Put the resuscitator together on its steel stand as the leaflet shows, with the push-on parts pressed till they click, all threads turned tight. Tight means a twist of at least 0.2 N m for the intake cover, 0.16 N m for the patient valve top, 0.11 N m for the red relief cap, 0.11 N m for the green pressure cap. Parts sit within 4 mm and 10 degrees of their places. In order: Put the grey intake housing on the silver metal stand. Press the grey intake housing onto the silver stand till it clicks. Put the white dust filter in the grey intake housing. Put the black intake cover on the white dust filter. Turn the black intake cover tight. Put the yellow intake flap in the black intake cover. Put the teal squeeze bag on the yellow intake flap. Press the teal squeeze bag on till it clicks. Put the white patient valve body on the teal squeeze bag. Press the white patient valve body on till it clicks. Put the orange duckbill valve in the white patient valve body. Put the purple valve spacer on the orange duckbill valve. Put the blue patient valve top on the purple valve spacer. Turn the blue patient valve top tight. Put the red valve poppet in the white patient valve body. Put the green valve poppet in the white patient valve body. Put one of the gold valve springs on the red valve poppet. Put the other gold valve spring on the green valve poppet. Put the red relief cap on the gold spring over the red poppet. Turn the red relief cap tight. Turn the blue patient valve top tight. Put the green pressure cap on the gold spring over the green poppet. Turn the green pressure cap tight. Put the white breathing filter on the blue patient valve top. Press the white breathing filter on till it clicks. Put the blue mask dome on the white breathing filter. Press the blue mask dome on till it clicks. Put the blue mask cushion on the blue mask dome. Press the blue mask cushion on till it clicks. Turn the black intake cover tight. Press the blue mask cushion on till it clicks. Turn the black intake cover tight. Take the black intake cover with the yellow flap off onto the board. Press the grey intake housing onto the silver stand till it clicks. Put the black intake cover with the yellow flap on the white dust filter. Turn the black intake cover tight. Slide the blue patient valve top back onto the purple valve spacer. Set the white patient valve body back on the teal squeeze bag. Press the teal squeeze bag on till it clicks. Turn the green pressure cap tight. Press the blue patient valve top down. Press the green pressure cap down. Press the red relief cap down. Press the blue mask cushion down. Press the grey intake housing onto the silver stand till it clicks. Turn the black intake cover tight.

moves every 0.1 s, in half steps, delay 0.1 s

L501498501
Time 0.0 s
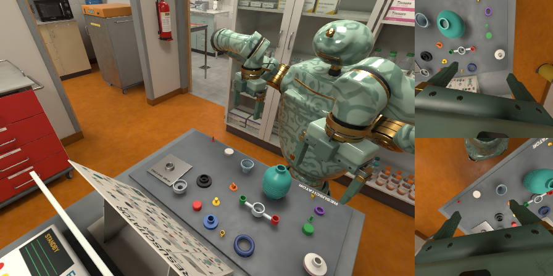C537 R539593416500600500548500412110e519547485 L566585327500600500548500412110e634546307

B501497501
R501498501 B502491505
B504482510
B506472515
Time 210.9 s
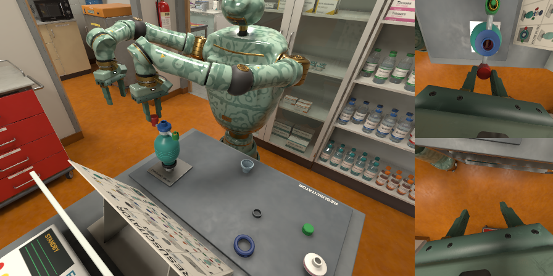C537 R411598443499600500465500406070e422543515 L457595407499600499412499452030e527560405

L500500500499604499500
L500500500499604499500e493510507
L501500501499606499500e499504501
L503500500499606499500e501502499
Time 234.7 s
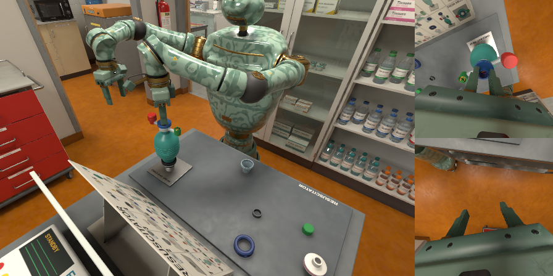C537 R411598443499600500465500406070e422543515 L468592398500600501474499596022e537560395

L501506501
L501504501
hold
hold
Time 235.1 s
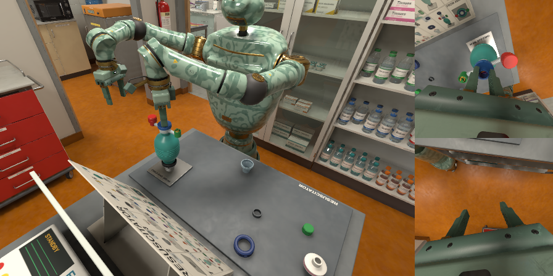C537 R411598443499600500465500406070e422543515 L468594398500600501474499596022e537561394

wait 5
L501500501
L501504501
hold
hold
hold
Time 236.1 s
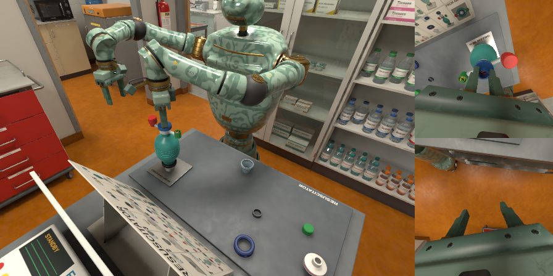C537 R411598443499600500465500406070e422543515 L468595398500600501474499596022e537562394

L501500501500500500510
L501500501500500500508
hold
hold
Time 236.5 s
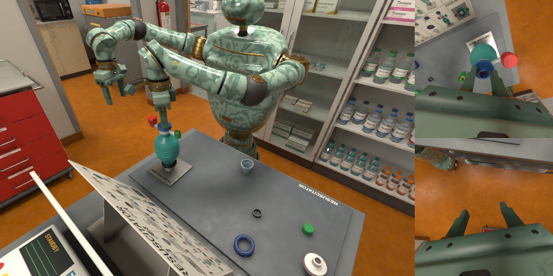C537 R411598443499600500465500406070e422543515 L468595398500600501474499596030e537562394

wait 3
L500502500
L500504500
L500506500
L501508501
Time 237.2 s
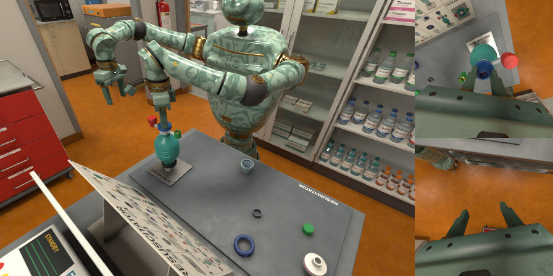C537 R411598443499600500465500406070e422543515 L467595397500600501474499596030e537562394

L501508501
hold
hold
L500512500
L500514500
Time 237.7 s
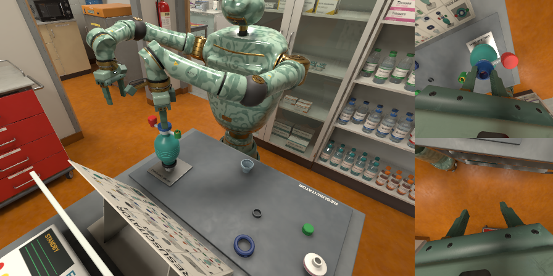C537 R411598443499600500465500406070e422543515 L467595398500600500474500596030e537563394

hold
hold
L500516497
L500518497
L499518499501500499500
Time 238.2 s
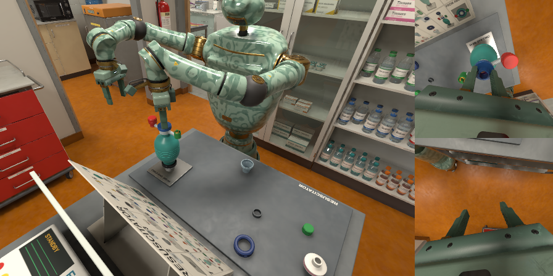C537 R411598443499600500465500406070e422543515 L467595397499600500474499596030e537563394

L500518500
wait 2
L501520499
L501522499
hold
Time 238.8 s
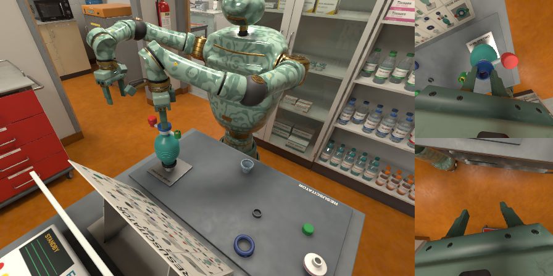C537 R411598443499600500465500406070e422543515 L467595397500600500474499597030e537563394

hold
L500522500
L500524500
hold
hold
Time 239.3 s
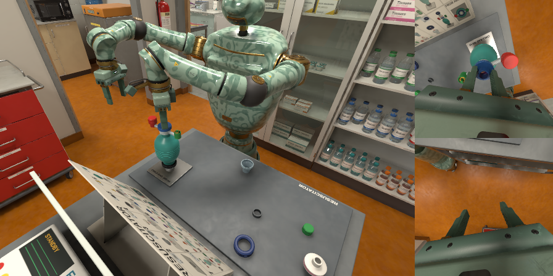C537 R411598443499600500465500406070e422543515 L468596398499600500474500597030e537563394

L500526497503500497500
L500528497
hold
hold
L500526500
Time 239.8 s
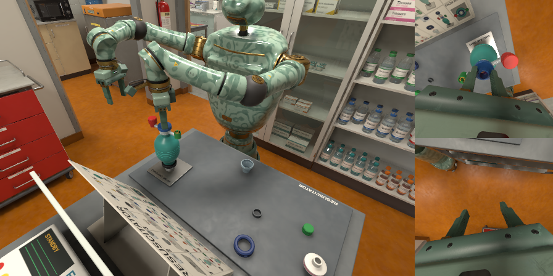C537 R411598443499600500465500406070e422543515 L467596398500600501474499597030e537563394

L500524500
hold
hold
L500520500
L500518500
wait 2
L501516499
L501514499
L500512500500500500500
